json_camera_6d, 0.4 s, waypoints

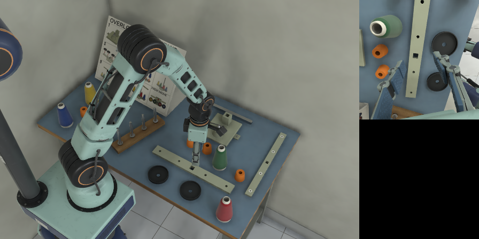R 64 122 1471, 0 66 75, -18 73 -65, 60. Base. Camera 2083, -1 -66 -75
{"arm": {"position": [0.064, 0.122, 1.471], "rotation": [0.984, 0.137, -0.118, -0.180, 0.735, -0.654], "gripper": 0.060}, "base": [0.000, 0.000, 0.000]}

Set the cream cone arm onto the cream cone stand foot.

{"arm": {"position": [0.048, 0.171, 1.556], "rotation": [0.838, 0.410, -0.359, -0.545, 0.630, -0.553], "gripper": 0.060}, "base": [0.000, 0.000, 0.000]}
